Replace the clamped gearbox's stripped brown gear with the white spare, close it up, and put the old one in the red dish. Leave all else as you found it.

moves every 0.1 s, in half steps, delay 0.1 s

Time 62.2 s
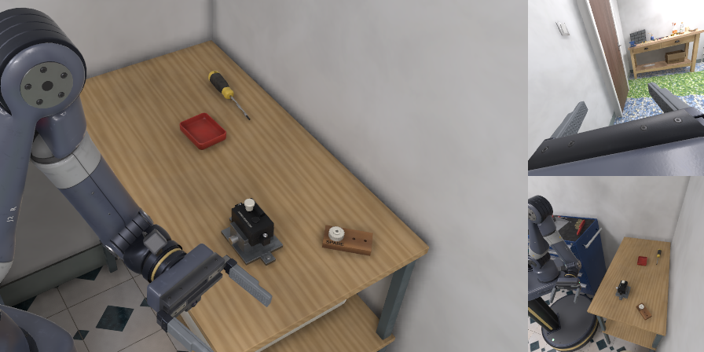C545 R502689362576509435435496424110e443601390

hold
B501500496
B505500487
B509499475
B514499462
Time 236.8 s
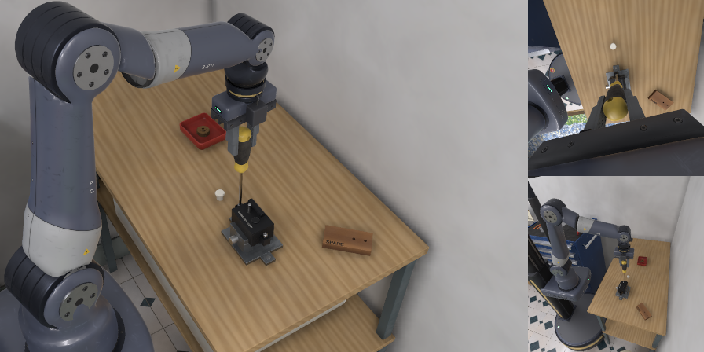C545 R501696463498600501584501554033e449606405

R500506500500572500500
hold
R500506497500506500500
R501506499
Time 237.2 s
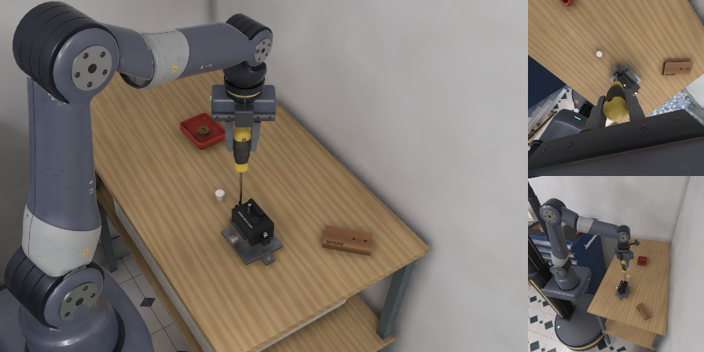C545 R501696463499600502600501504033e448606404

hold
hold
R500498497
R500490497500494500500
R501490499500452500500
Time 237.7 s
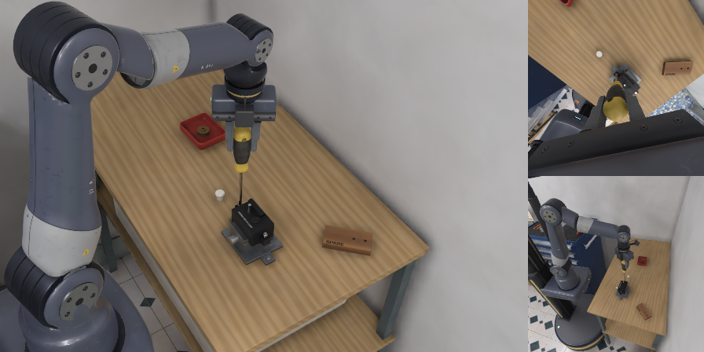C545 R501696463499600502600501504033e448606404

R500494500501408501500
R500498500501390501500
R501498499501384499500
R500500500501384499500
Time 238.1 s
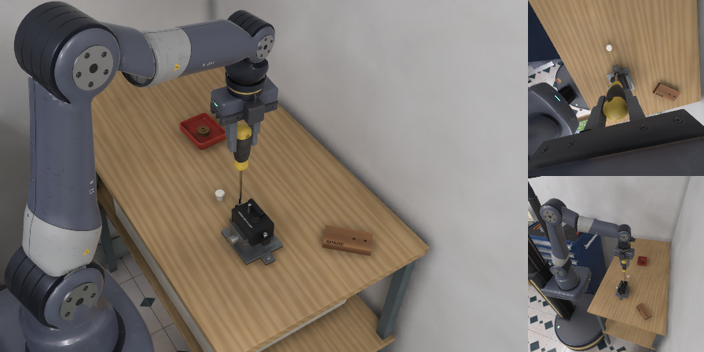C545 R501695463498600501582502557033e449606405

R499500499501384501500
R500500500501384501500
R501498499500384500500
R500498500501382499500
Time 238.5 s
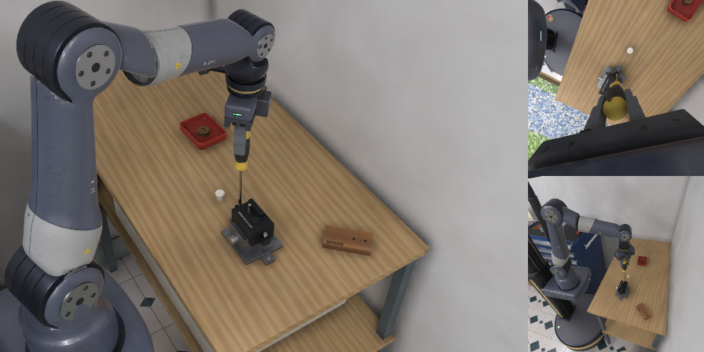C545 R501695463498600499510501600033e449606405

R499498499501382499500
R499498499500384500500
R499498499500382500500
R499500499501384501500
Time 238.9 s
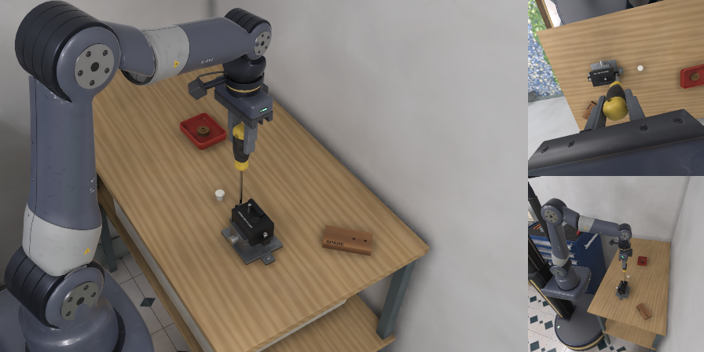C545 R501695463500600497423502564033e449606405

R499498499501382501500
R500498497500382500500
R500500497501384499500
R500500497501384499500
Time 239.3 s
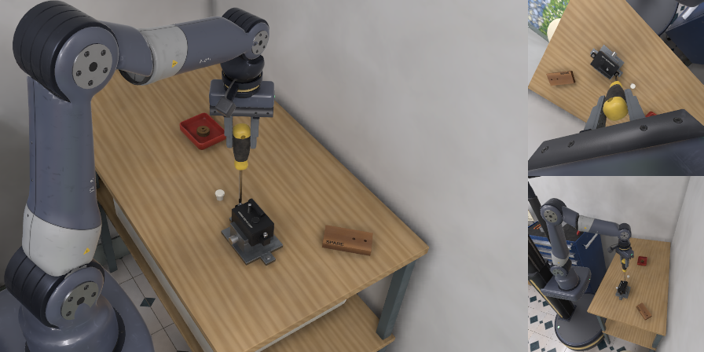C545 R501695464501600498400501492033e448606405

R500498497500384500500
R499498499500382500500
R499498499501382501500
R500498497501384501500
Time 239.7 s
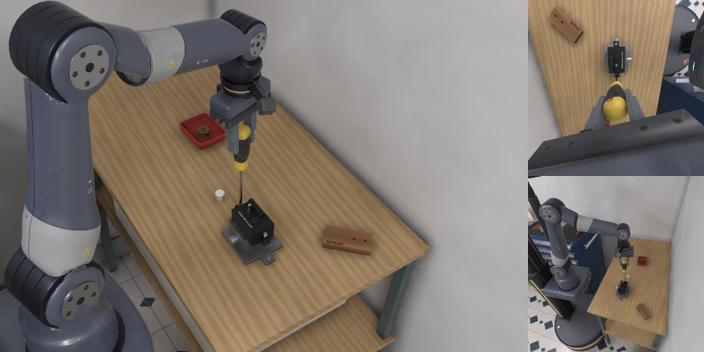C545 R501695463502600500442501418033e447606404

R501500496503394500500
R500506497501432499500
R499512499500482500500
R500510500500544500500
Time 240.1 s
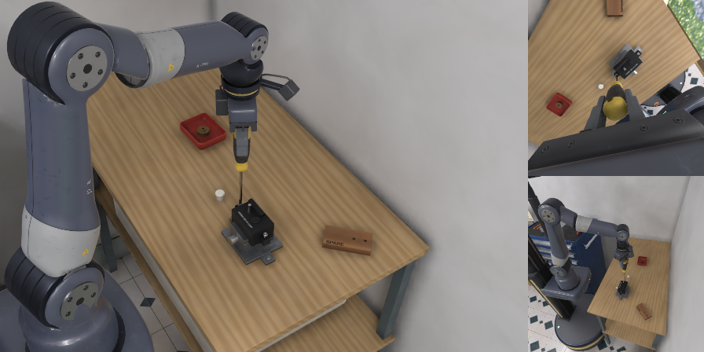C545 R501695463502600502510502401033e447606403

R500506500500592500500
R500506500500614500500
R500506500500618500500
R500506500500618500500
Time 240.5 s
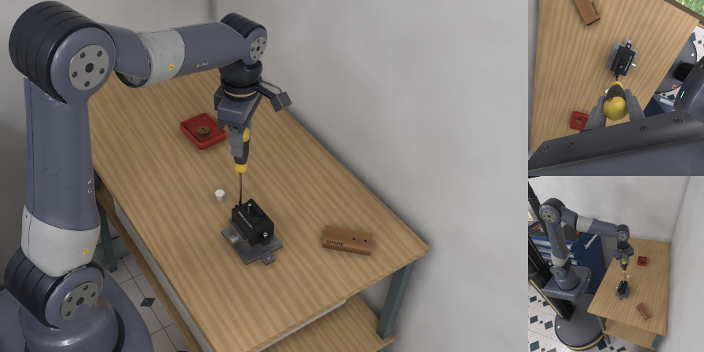C545 R501696463502600500458501409033e448606404

R501506501500618500500
R503506500500620500500
R503506500500620500500
R501506499500618500500
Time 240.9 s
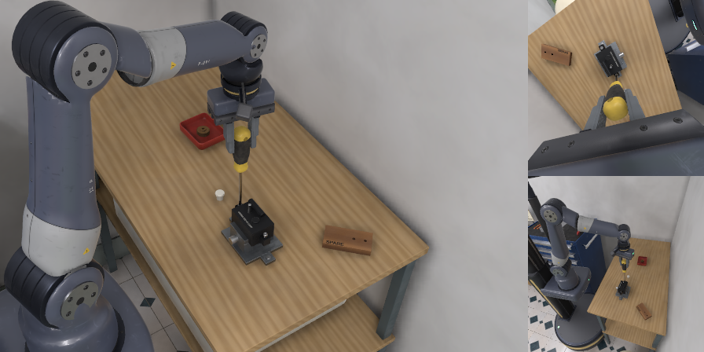C545 R501696463502600498403501474033e448606405

R501506499500620500500
R501506499500618500500
R501506499500620500500
R501506499500618500500
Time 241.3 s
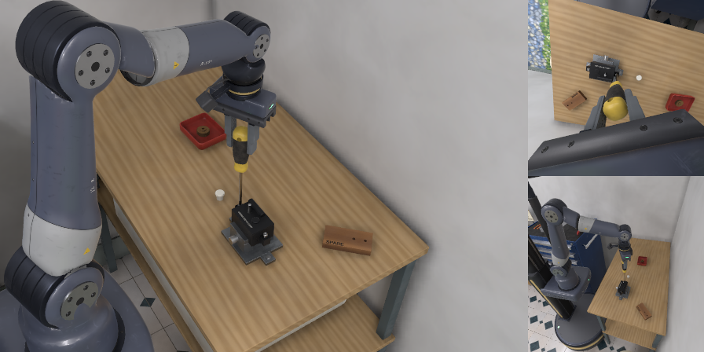C545 R501696463500600498418501558033e449606406

R501506499500618500500
R501506499499618499500
R500506497499618499500
R500506497500620500500
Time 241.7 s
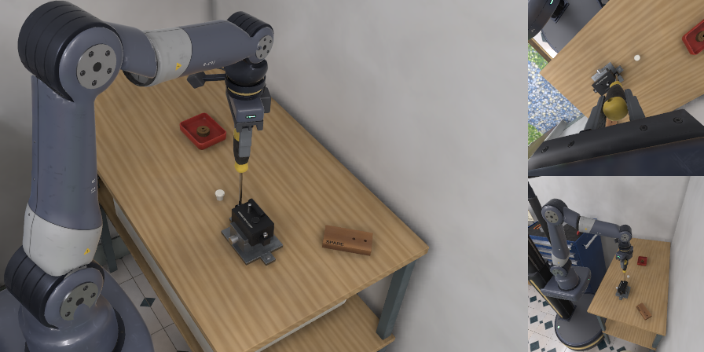C545 R501696463498600498491501600033e449607406

R500506497500620500500
R500506497500620500500
R500506497500620500500
R500506497500620500500
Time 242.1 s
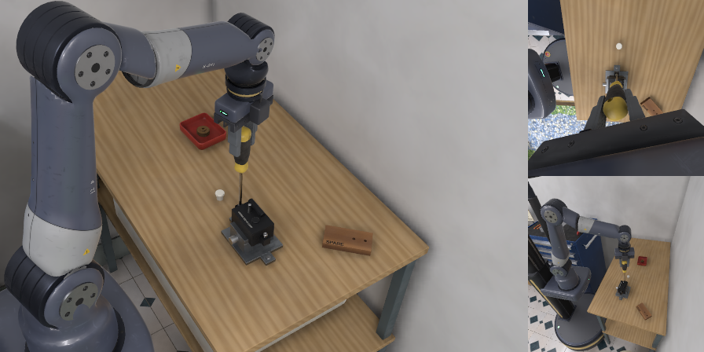C545 R501696463498600500570501571033e449606405

R500506500499612501500
R500506500499572501500
R500506500500526500500
hold
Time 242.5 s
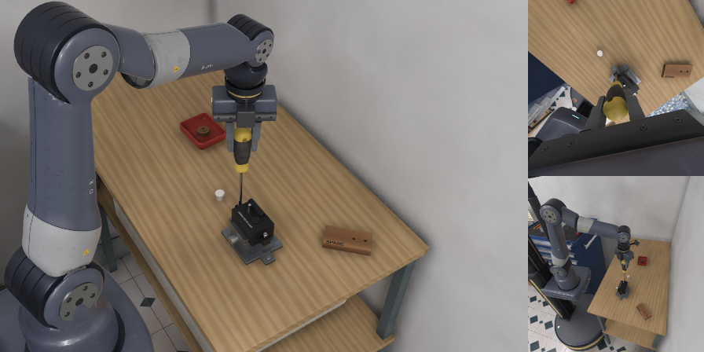C545 R501696463498600502600502506033e449606405

hold
R500498497
R500490497500494500500
R500490500500454500500
R500494500501408499500
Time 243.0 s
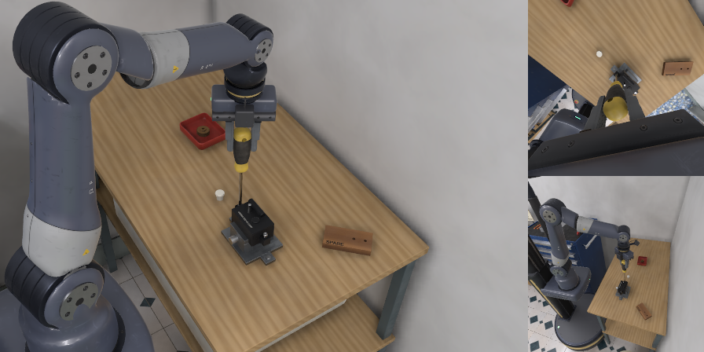C545 R501695463499600502600501506033e448606404

R501498499503388500500
R501498499501384501500
R500500500500384500500
R500500500500382500500
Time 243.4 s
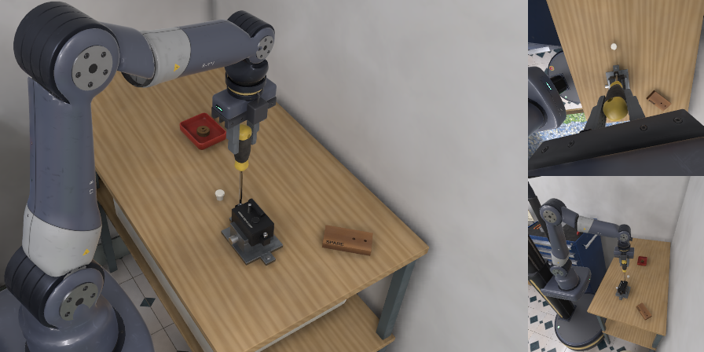C545 R501695463498600501569501573033e449606405

R499498499500382500500
R500498500500384500500
R500498500503382500500
R499498499501384501500
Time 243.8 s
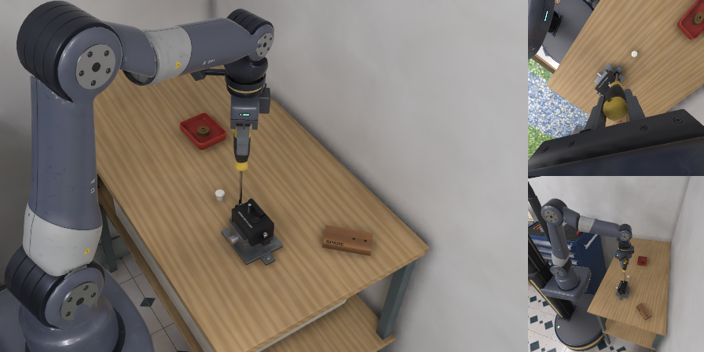C545 R501695463498600498488502599033e449606406

R499498499500382500500
R499500499501382499500
R499500499503384500500
R500498497500384500500
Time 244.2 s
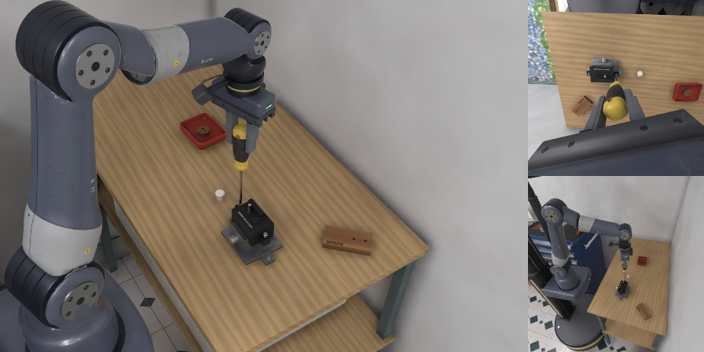C545 R501695464501600498411501545033e448606405

R500498497500382500500
R499500499500382500500
R500500497500384500500
R500498497501386501500
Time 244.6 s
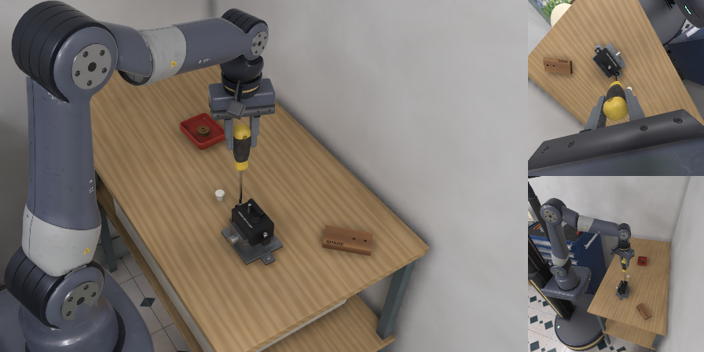C545 R501695463502600498405501470033e448606405

R500498497503384500500
R500498497501384499500
R500498497501384499500
R500500497500390500500
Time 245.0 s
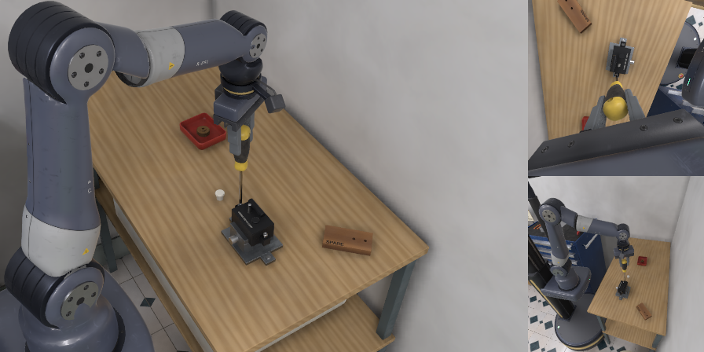C545 R501695463502600500460501408033e447606404

R500506497500430500500
R499514499500482500500
R500510500500544500500
R500506500500592500500
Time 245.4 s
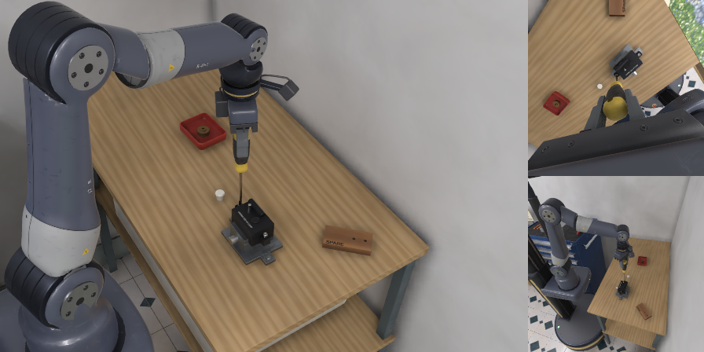C545 R501696463502600501510501401033e447606404

R500506500500612500500
R500506500500616500500
R500506500500620500500
R500506500500620500500
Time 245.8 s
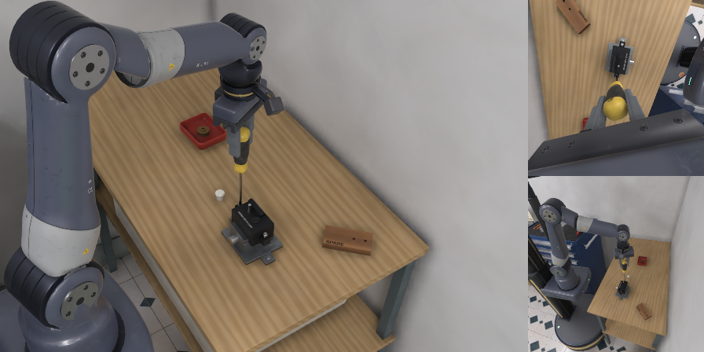C545 R501696463502600499431501428033e448606405

R503506500500618500500
R503506500500620500500
R503506500500618500500
R501506499500618500500
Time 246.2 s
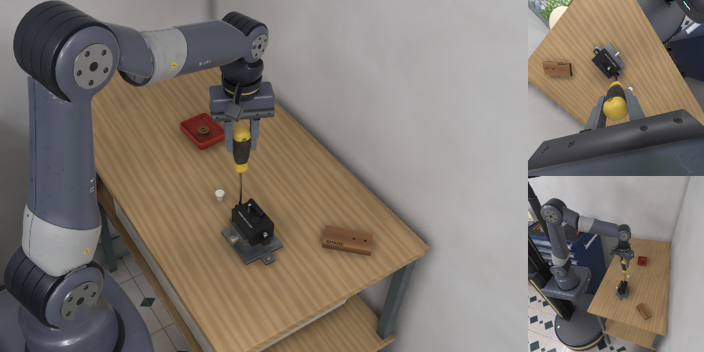C545 R501696463501600498400501496033e448606406

R501506499500620500500
R501506499500620500500
R501506499499620499500
R501506499499620499500
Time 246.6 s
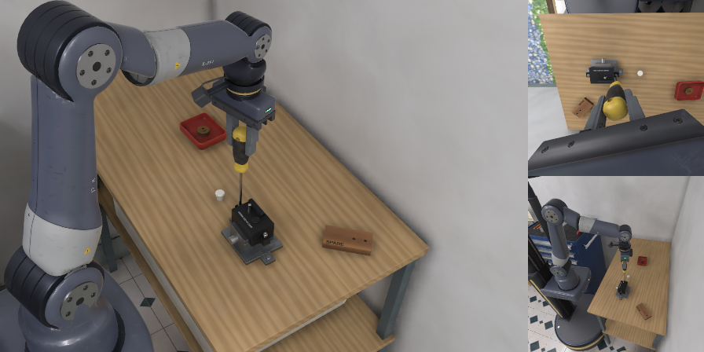C545 R501696463499600498432501573033e449607406

R501506499500618500500
R500506497500620500500
R500506497499618499500
R500506497499616499500
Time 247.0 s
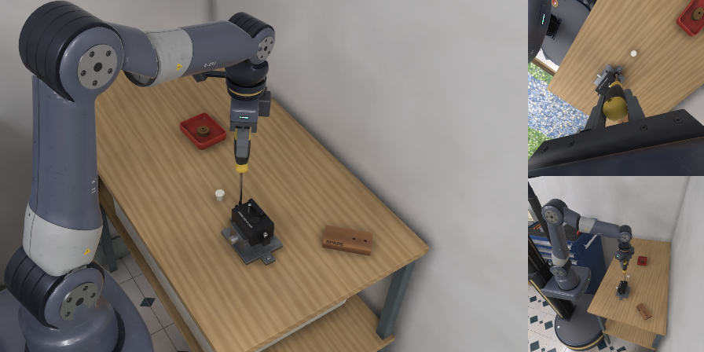C545 R501696463498600499514501599033e450607406

R500506497500620500500
R500506497500618500500
R500506497500620500500
R499506499500612500500
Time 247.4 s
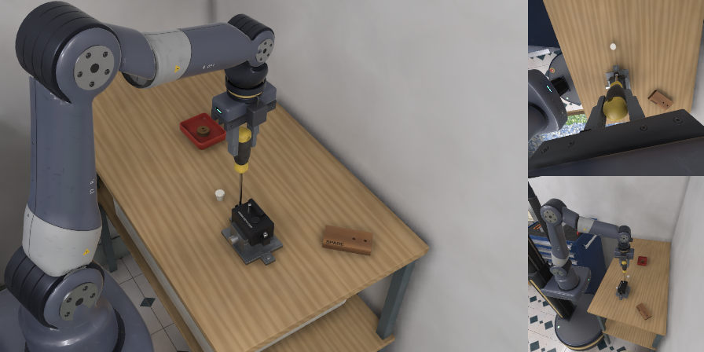C545 R501696463498600501584501554033e449606405

R500506500500570500500
R500506500500526500500
hold
R501506499500502500500
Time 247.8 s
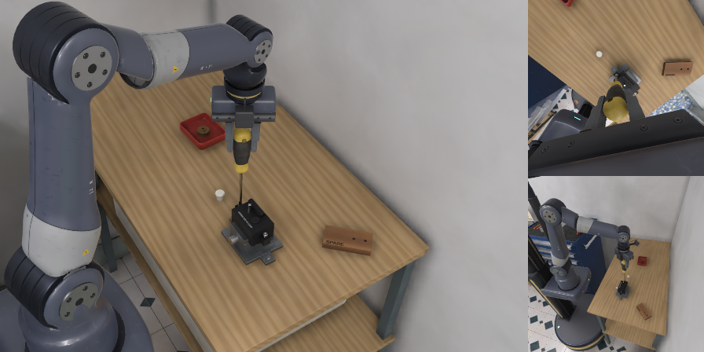C545 R501696463499600502600501504033e448606404

hold
R501504499
R499498499
R499490499500492500500
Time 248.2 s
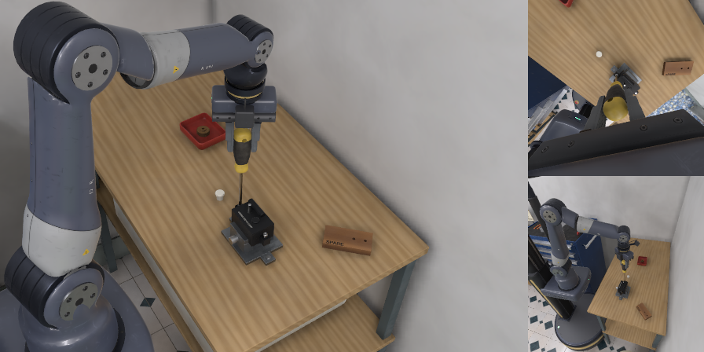C545 R501696463499600502600501504033e449606404

R500490500501452499500
R501494499503408500500
R501498499501388501500
R501498499500386500500
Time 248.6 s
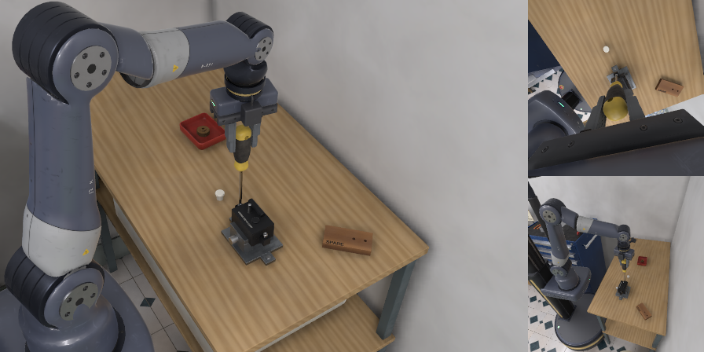C545 R501695463498600502588501548033e448606404

R500498500500384500500
R499498499500384500500
R500500500501382501500
R500500500503382500500
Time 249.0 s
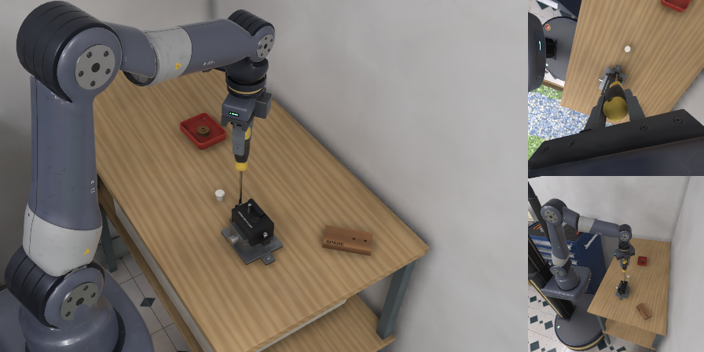C545 R501695463498600499521501598033e449606405

R500498500501384499500
R499498499501382499500
R499498499500382500500
R499498499500384500500
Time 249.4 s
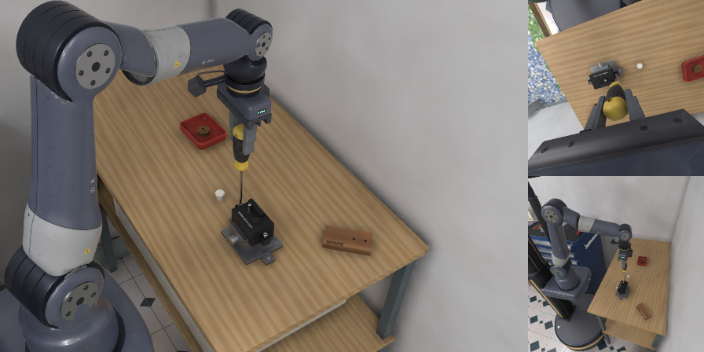C545 R501695463499600498438501578033e449606406

R499498499500386500500
R500500497501384501500
R500500497501384501500
R500500497501382499500
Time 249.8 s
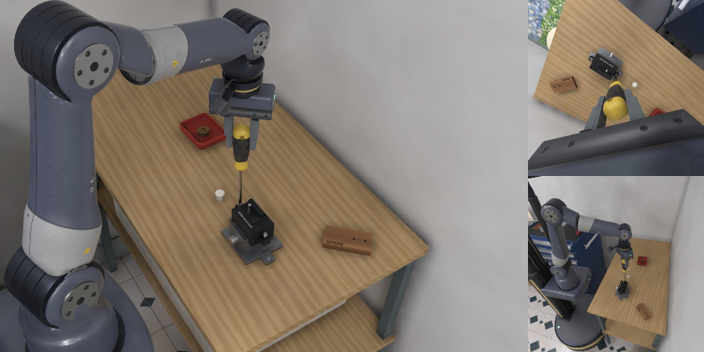C545 R501695463501600498400501504033e448606405

R499498499501382499500
R500498497500384500500
R500498497500384500500
R500498497501384501500
